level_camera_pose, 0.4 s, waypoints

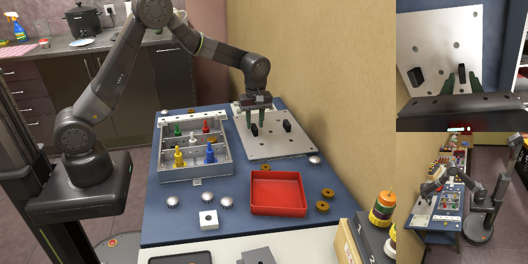R 157 555 874, 0 100 0, -100 0 -8, 34. Base. Camera 608, -5 54 84, 100 10 0
R539639469500600500400500492034 B500500500

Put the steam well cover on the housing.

R539644468500600500400500492000
